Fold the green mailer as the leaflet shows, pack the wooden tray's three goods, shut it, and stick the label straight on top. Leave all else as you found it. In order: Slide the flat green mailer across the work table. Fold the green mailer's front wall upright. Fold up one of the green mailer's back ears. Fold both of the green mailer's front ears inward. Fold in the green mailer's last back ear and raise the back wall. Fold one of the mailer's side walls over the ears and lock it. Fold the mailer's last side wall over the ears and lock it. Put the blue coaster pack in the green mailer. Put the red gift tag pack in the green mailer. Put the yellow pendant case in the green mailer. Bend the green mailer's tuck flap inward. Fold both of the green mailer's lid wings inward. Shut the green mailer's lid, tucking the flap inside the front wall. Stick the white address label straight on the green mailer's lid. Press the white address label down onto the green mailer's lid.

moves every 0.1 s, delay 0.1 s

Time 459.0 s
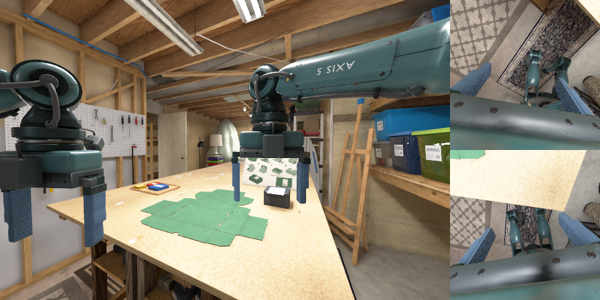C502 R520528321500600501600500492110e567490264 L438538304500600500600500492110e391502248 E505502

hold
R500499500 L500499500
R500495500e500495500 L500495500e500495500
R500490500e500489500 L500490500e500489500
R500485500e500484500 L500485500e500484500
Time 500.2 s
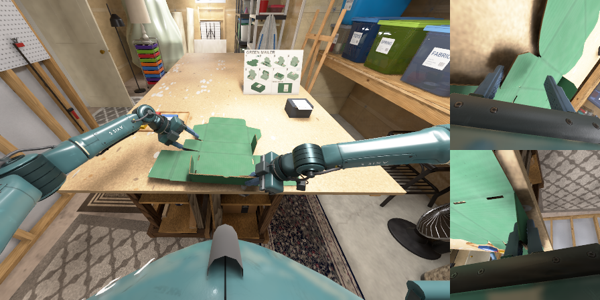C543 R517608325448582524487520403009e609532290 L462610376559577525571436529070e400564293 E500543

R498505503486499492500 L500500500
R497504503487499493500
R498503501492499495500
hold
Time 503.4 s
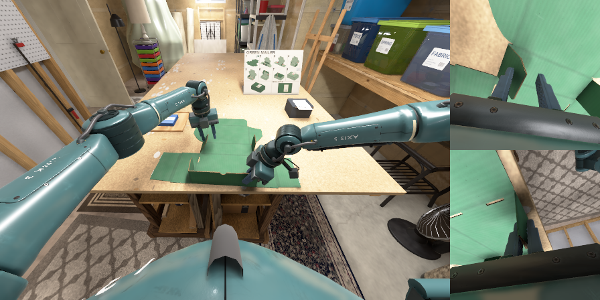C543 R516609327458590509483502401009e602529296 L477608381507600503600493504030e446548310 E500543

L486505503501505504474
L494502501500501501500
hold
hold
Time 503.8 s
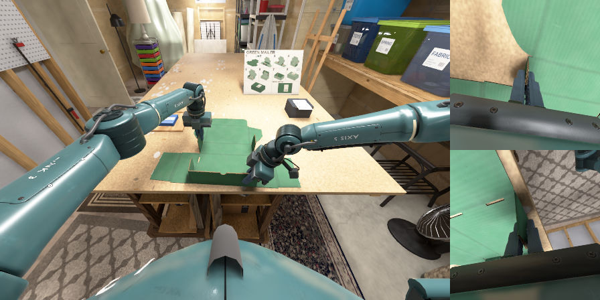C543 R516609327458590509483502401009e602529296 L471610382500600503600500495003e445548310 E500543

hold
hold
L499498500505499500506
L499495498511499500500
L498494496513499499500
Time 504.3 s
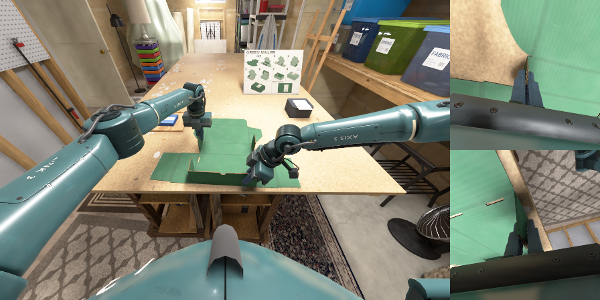C543 R515609327458590509483502401009e602528296 L471609381500600508600500495003e435548309 E500543

L499494496513500499500
L499493495516500499500
L499492491521499499500
L499491487524499499500
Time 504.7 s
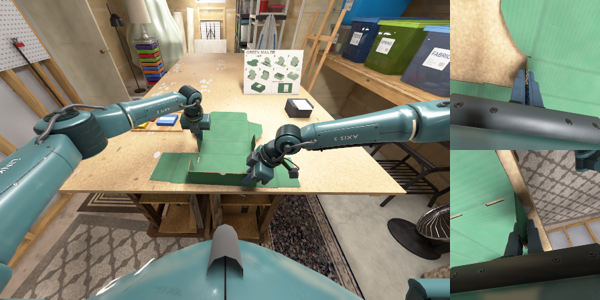C543 R515609327458590509484502401009e602529296 L471606379501595531600501495003e418546306 E500543

L500492482525500498500
L500495478522502497500
R500503501500502500500 L500501474513506495500
L499506473504512494500
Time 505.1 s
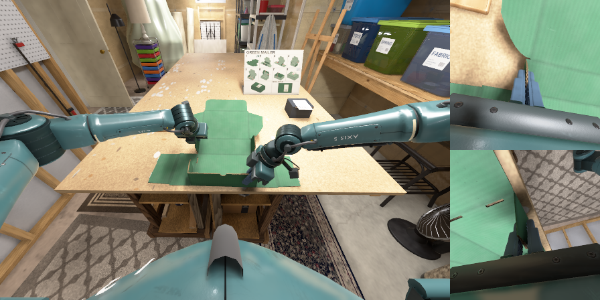C543 R516609326458591508484501401009e602529296 L469603373502579561600500497003e406546300 E500543

L497509475500520493500
L495512477498524495506
L494515480498524499500
R500503503 L495517484499520504500e486495488
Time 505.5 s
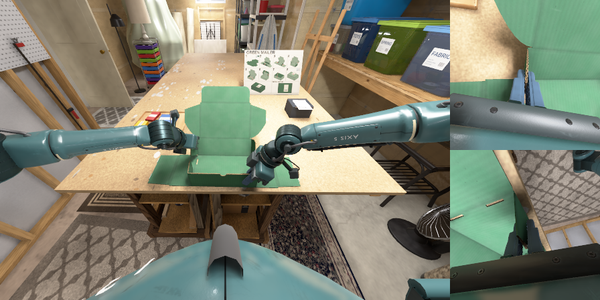C543 R516609326458591508484501401009e602529296 L467605363526574562595492469005e390548289 E500543

L498516487499511506506
L499517490498502506500
L500521494498499505500
L500525497498499504500
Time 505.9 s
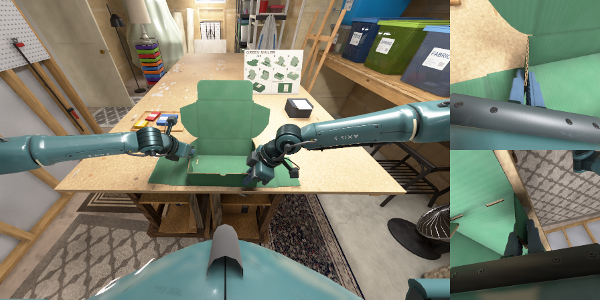C543 R515609326458591508484501401009e602529296 L465609358529575559591498458006e388548288 E500543

L500523500
L499518501
L499513501499500502506
hold
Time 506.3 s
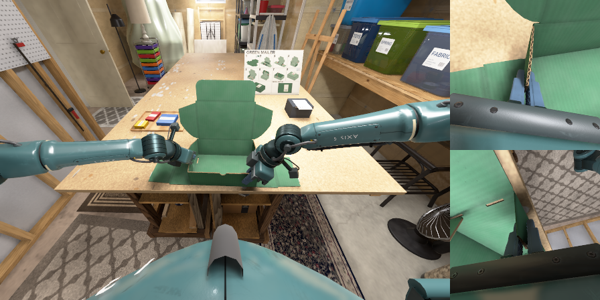C543 R515609327458590508484502401009e602529297 L466614357528576558591498459004e389549288 E500543

L499511501501500503506
hold
hold
L500511501501500502506
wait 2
L498515498495501506504
L496519495489501509500
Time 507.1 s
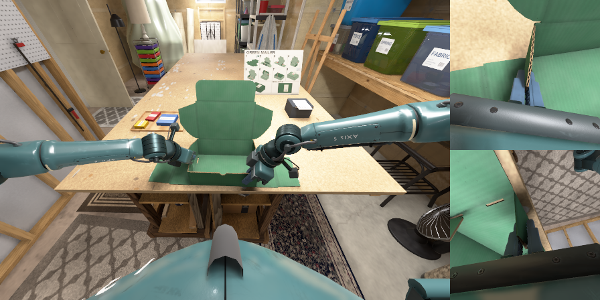C543 R515609327458590508484502401009e602529296 L466614357528577557591497459004e389549288 E500543

L495521493485500510500
L495521492485500510500
R501503501 L496517494490500507500
hold
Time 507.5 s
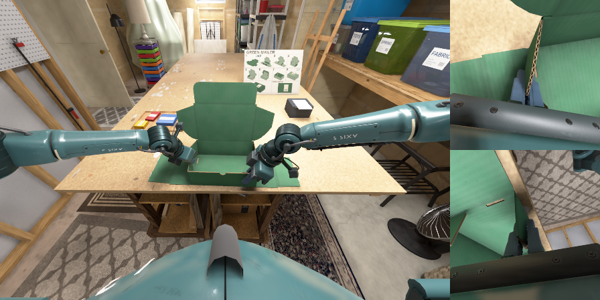C543 R515609327458590508484501401009e602529296 L464617355521589541591498459003e394546292 E500543

hold
R501503501501502499513 L498511498499500503504
hold
R500502501501501500500
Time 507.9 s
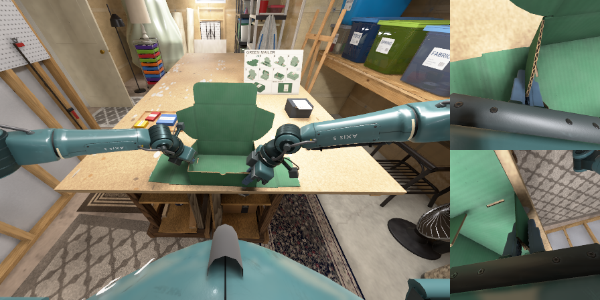C543 R516609327459591508483501402021e602529296 L465617355521589541591498459003e394546293 E500543

hold
R501498500
R506487499
R512475498500500500487e513486487
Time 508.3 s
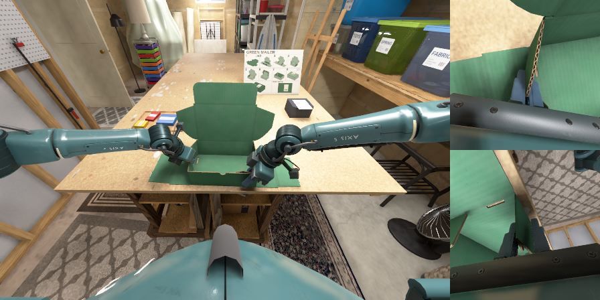C543 R517607326458591509482502402023e603528295 L465617355521589541591498459003e394546292 E500543

R517467498
R522467498502498500500
R530477500510489500500 L498511498
R538490503518481501500
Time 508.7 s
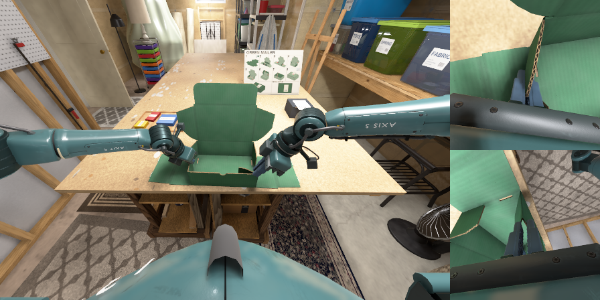C543 R527595326458590512489509401009e614524285 L465618355520589540591498459003e394546293 E500543

R542500505521477501500
R543505505521476500500
R543506506521476500500
R542505506521476501500
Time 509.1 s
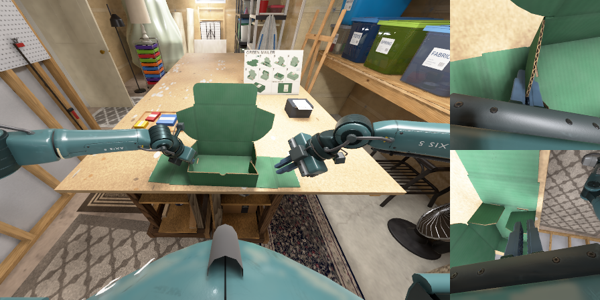C543 R546595328450583525523540411009e628533265 L464618355521589540591498459003e394546293 E500543

R541505505521477501500
R541505505522477500500
R540505506521477500500 L498511498499500500500
R538505506520478500500 L498512498499500496500
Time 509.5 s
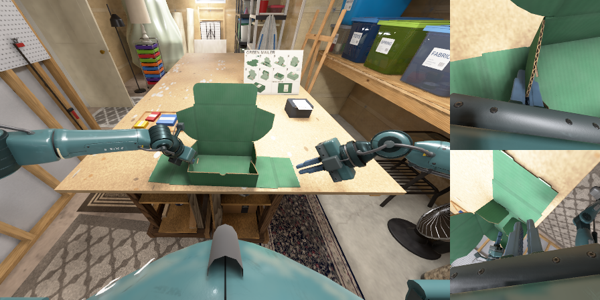C543 R564597331439573531547565441009e633540250 L464618355521589540591497459003e393546292 E500543

R534512505519479500500 L498512498499501493500
R529522504518480500500 L499513498499501491500
R517525504513486500500 L499513498499500493500
R503523502
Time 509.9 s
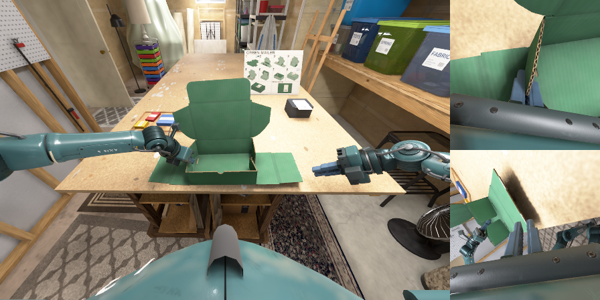C543 R576604332430565531558576471009e634542247 L464618355530586540590488459003e391547290 E500543

R497521501
R495520501e498510506 L499513498499501500500e501504500
R496517501e498513502
hold
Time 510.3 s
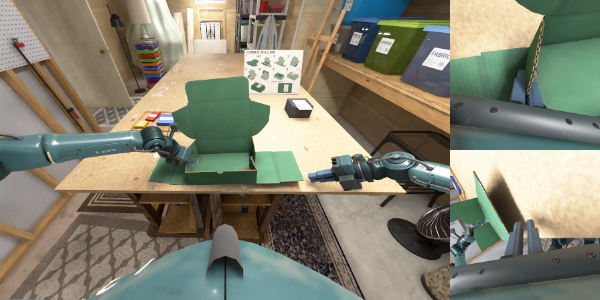C543 R575613333430564530559577474009e633546251 L464617355531586540590487459003e390547289 E500543

hold
R500500501
R500501501500499500500
hold
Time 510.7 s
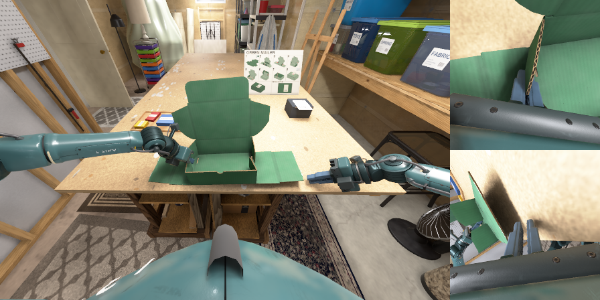C543 R575614333430564530559577475009e633547251 L464618355531586540590487459003e390547290 E500543

hold
R490500501 L499513498499500500490
R480500501
R476501501
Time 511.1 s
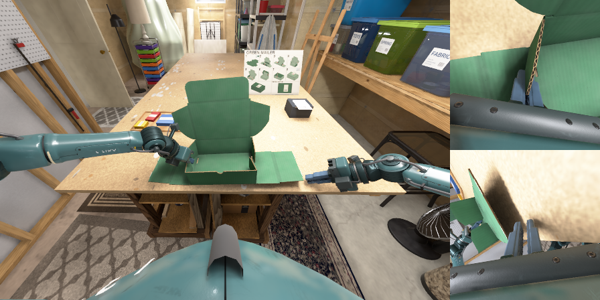C543 R571613333429564530559577475009e633547252 L464618355531586540590487459003e390547289 E500543

R478499502500501500513 L499513498499501501500
R480487503 L499513498499501504500
R481474504500499501524 L499512498499500508500
R476467504502495505500 L499512498499501510500
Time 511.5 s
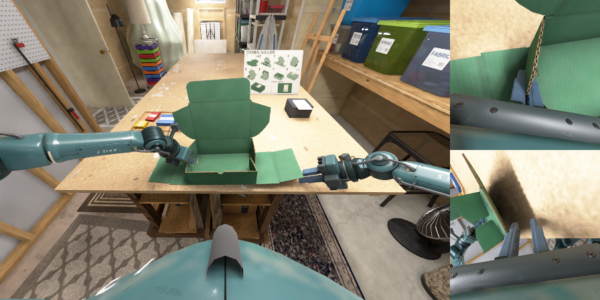C543 R562608333429564530558577475030e632546254 L464617355526587541591492459002e391547291 E500543

R471467504503491508521 L499512498499501510500
R465473503503489509500 L499512498499501508500
R463480503503490509520
R463491502502491509500e492505522
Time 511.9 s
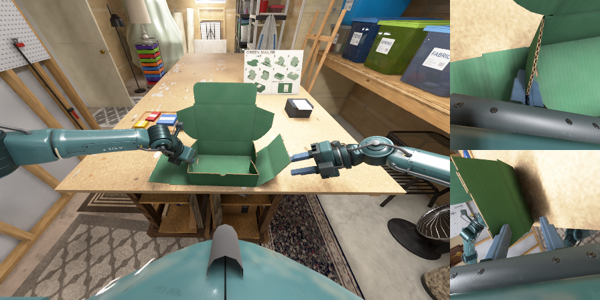C543 R548596334418553522551585487059e631548259 L464617355521589541591497459003e393546292 E500543

R464498502501492507516
R466503501500492500500
R468507501499492493493
R471507501498492485500
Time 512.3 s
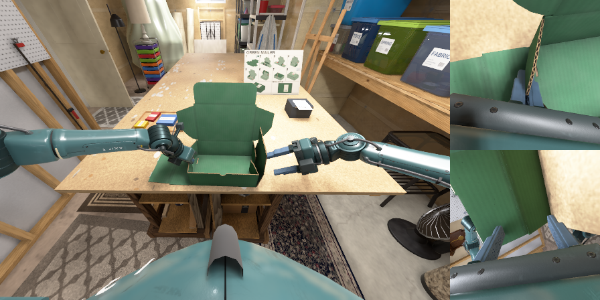C543 R533596334415552511552585493075e625549271 L464617355521589541591497459003e393546292 E500543

R475506501497492477482e478474539
R477508500494491470500
R480510501492490466477
R488514502489491464500
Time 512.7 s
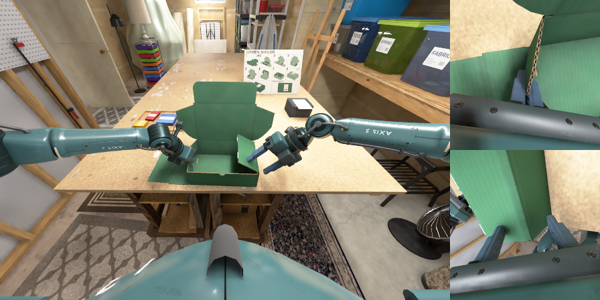C543 R523599334443582496582557497065e611536290 L464617355521589541591498459003e393545292 E500543

R496516501486493463480
R502515501485496463500
R505516500486498465500e434489530
R507521500487499467500
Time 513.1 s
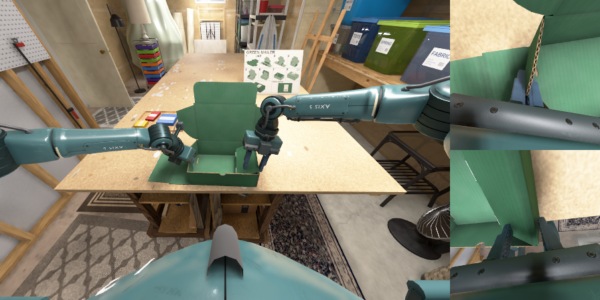C543 R523605334494597475600505498045e584528306 L464617355521589540591497459003e394546293 E500543

R508517500489500472493
R508514500493501478500
R506511500498500486490
R504507500500500498500
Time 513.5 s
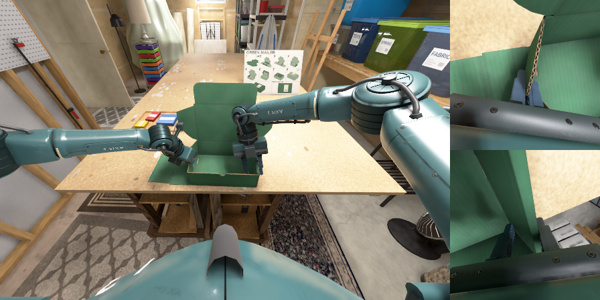C543 R526610334525590466596472498038e566531310 L464618355521589540591497459003e394546293 E500543

R503506500500500508490
R502507500500500512490
R503506500500500513490
R504505500500500513490
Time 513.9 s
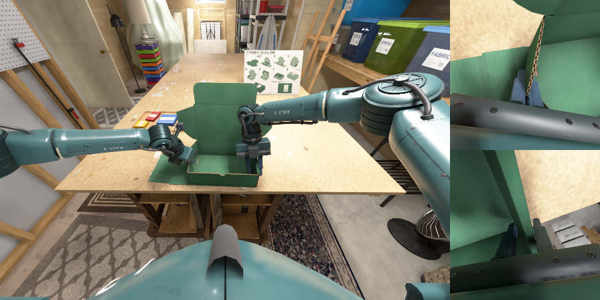C543 R526610334510594466599489497025e575532309 L465617355521589540591497459002e394546293 E500543

R506505499500500512490
R505508499499500507490
R504512500
R504516500
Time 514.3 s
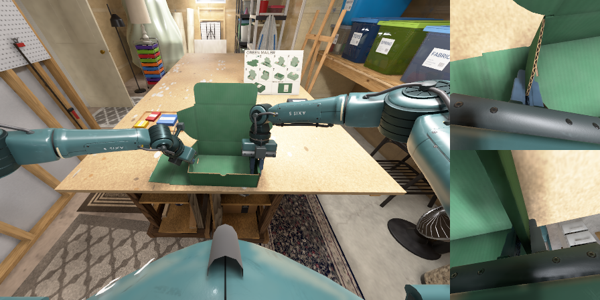C543 R526611334498594466600502497016e581534308 L465618355521589540591497459002e394546293 E500543

R505518499e496505502
R505516499499499498496
R504511499499499498490
hold
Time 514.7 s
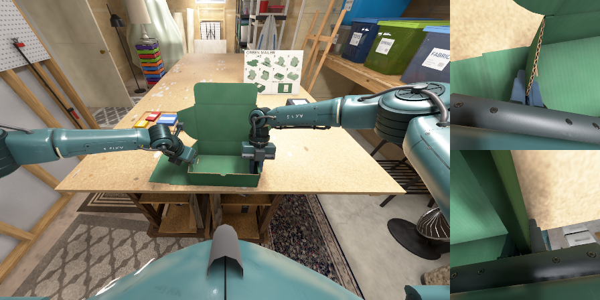C543 R526614334499594466600501498016e580534308 L465617354521589540591497459002e394546293 E500543

hold
R501506499500500500495
R502506499500500500495
R502506499500500500495
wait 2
R501506500500499500507
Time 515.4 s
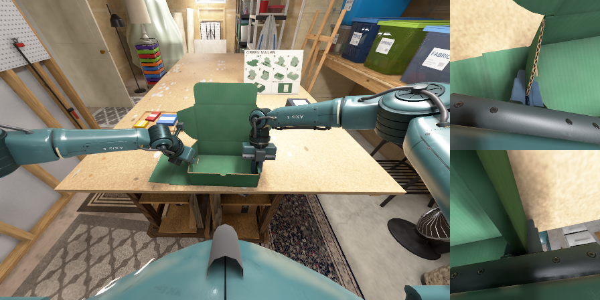C543 R527614334499594466600500497009e580534308 L465617354521589540591497459002e394546293 E500543

hold
R501507499
R501509499499500500500
R501512499
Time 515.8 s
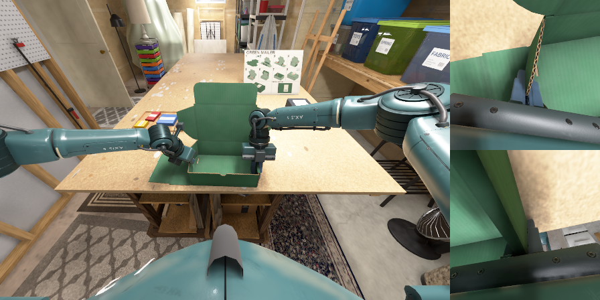C543 R527615334499594467600500498010e580534308 L465617354521589540591497459002e394546293 E500543

R501514499
R502516498
R502518498
R502518497
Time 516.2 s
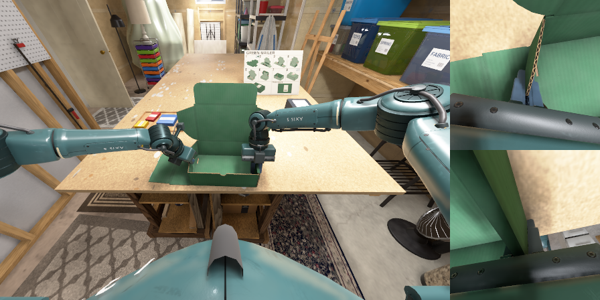C543 R527616335499596471600500498010e581535308 L465618355521589540591497459002e394546293 E500543

hold
hold
R502518495
R502520495
hold
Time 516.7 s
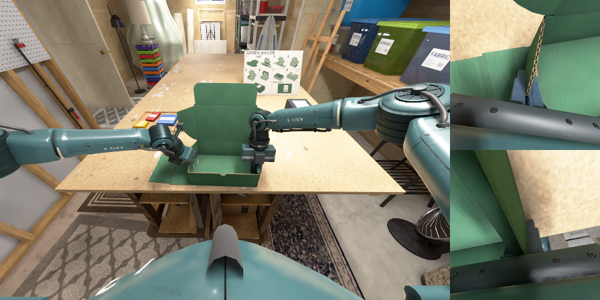C543 R527616336499596472600500498010e581535309 L465618355521589540591497459002e394546294 E500543

hold
hold
R501511498496500500500 L499506500500500502500
R500504500499500500490 L500501500500500500510
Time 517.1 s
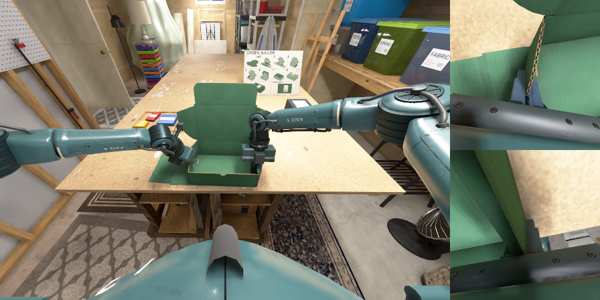C543 R527616335499596472600500498010e581534308 L465617355521589540591497459002e394546293 E500543

R500502500500500500500
L501500501
hold
L500499501500499501500
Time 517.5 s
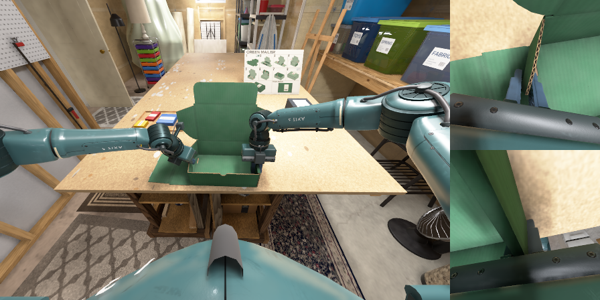C543 R527616335499596473600500498009e581534307 L465617354521589540591497459012e394545292 E500543

L503489502499490502500
L507479503497480504500
L509482502493477504500
L508491500489478502500
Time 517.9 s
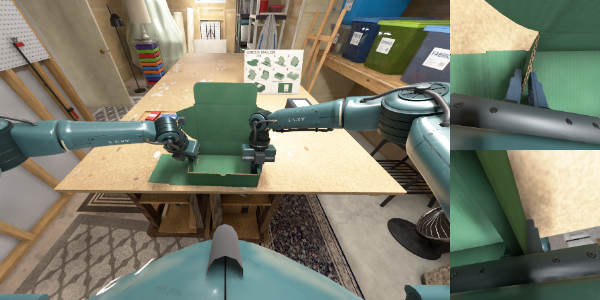C543 R526616335499596473600500498009e581534307 L467610355507592538598499482012e400542297 E500543

L508495500488479501500
L509494500487477501500
L512491502487469499500
L513485504488464497496
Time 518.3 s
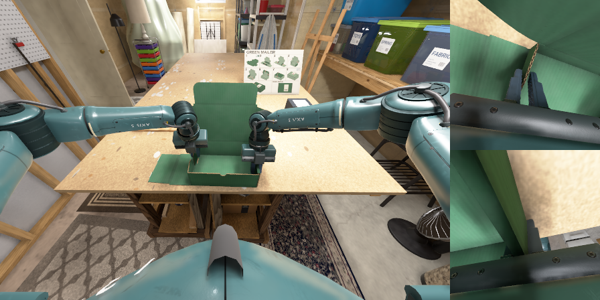C543 R527616335499596473600500498009e581534307 L471607355496598520598500521013e411541303 E500543

L506470502493476496500
L494459497498493495500
L474470490502501489500
L458489485505503482500
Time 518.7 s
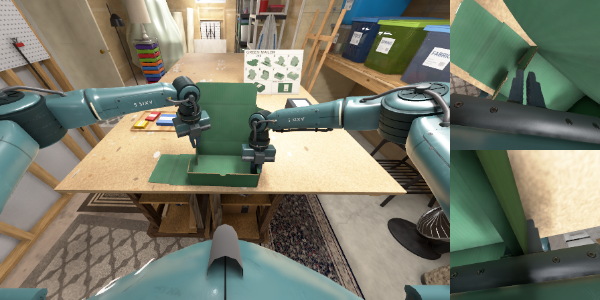C543 R526616335499596473600500498009e581534307 L468593354502599514591492540007e406536301 E500543

L450502483505504478500e428513449
L449507484505504478500
L449509484505503478500
R501502499499500501500 L450509484505503478500
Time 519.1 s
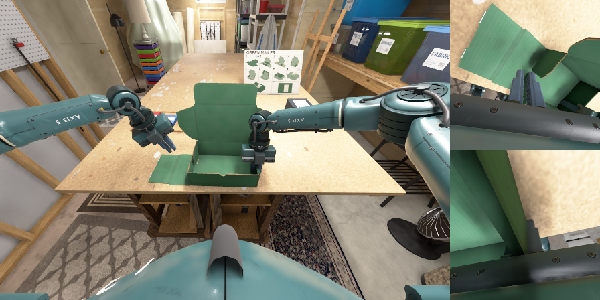C543 R527617335499596473600500498009e581534307 L446595346536591522585459534007e379543276 E500543

R501502499499500504500 L450509484505504478500
R501502499499500507500 L450510485505504479500
R501502499499500509500 L454515486505503479500
R501502499499500509500 L460522487505503480500
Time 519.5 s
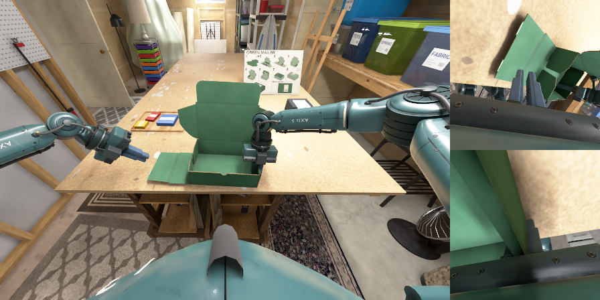C543 R527617335492596473600508498009e585535306 L425600339564572526568431526007e369547254 E500543

L477526492504502488500
L495528497e501511499
R500502499499501502500 L505529500e504522504
L505524500e504523501
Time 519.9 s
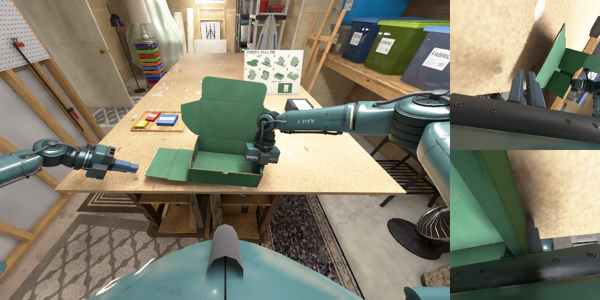C543 R527616335488596473599512498009e587536305 L420612337572564527560423522007e369553251 E500543

L502513499
hold
hold
L510500500
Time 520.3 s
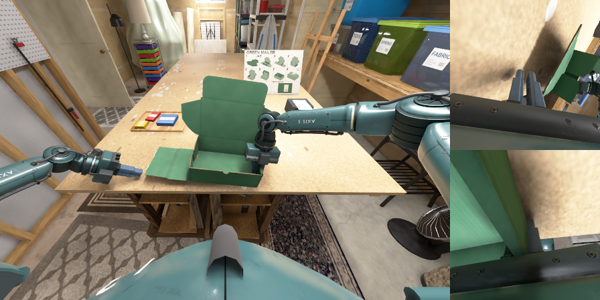C543 R527616335487595473599513498009e587536305 L420615336572564527560423522007e369556251 E500543

L519500499
R501502499499500501500 L523500499
R500502499499500500500 L523498500500500500515
R500502499499500497500 L521487500
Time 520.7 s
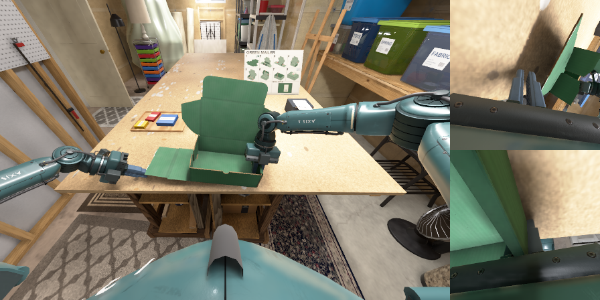C543 R527616335488596473599512498009e587536305 L429615336572564527560423522010e370557252 E500543

R500502499499500494500 L519474501500501499526
R499502499499500493500 L523467500501505495500
R499502499499500494500 L528467500502509491522
R499502499499499496500 L533473499502511490500
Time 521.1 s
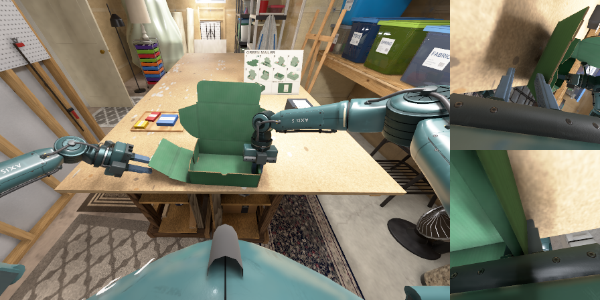C543 R527617335497596473600502497009e583535307 L439602336578559523556419517044e370556255 E500543

L536480499502510491520
L537489499502509492500
L536497499502508493516e510511518
L534504498500508499500
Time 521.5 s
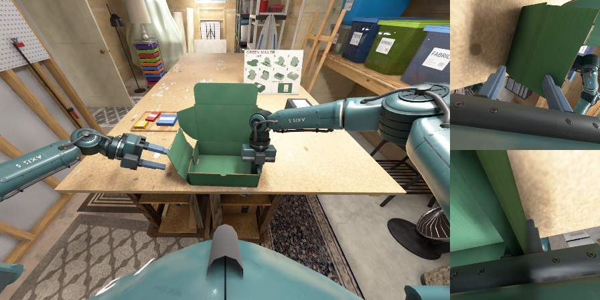C543 R527616335499596473600500497009e582534307 L455596336587548513548412507072e374561262 E500543

L532507498499508507494
L529507498499508516500
L526506498498507523484
L523508498496509530500
